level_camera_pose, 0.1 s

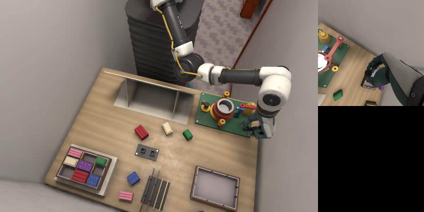R 334 685 240, -41 91 1, 81 37 -46, 15, tips 15 30 124, 24 61 125, 6 60 125, -10 43 56, -22 42 51. Base. Camera 953, 0 90 44, 100 1 0
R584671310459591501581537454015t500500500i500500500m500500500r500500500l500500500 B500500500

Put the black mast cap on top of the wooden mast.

R595669318468594491589526462000t501509498i499495499m500495498l501499501
